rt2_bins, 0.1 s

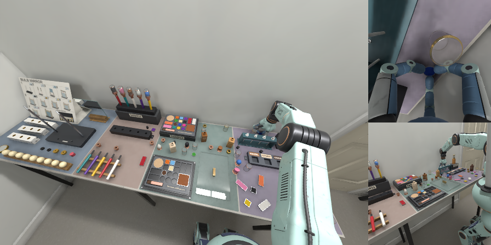R 653 -211 5, 4 -2 -100, 100 -1 4, 20, tips 0 -18 132, 15 9 132, -16 9 132. Base. Camera 49 224 713, 65 12 -75, 18 -98 0

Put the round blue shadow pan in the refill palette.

0 128 128 129 128 128 128 245 128 128 128 128 128 128 128 128 128 128 128 128
